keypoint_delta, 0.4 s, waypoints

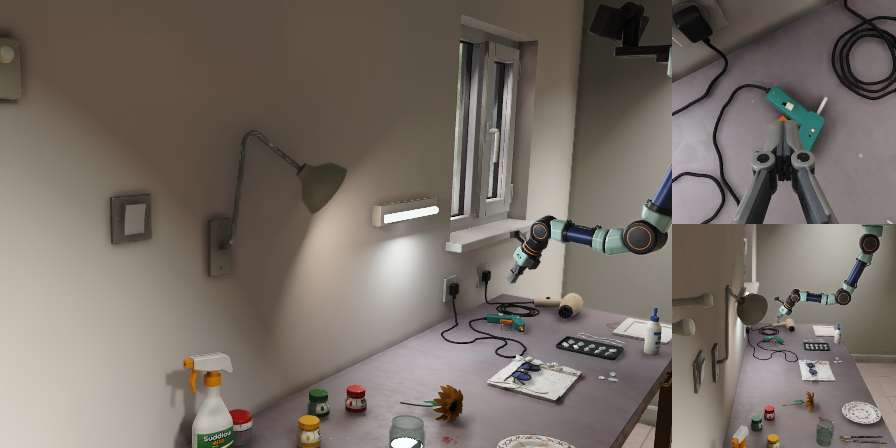R 613 498 2192, -26 82 51, 89 0 46, 0. Base. Camera 1423, 0 15 99, 100 -3 0

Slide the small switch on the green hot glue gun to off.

R500558500497500497505500501
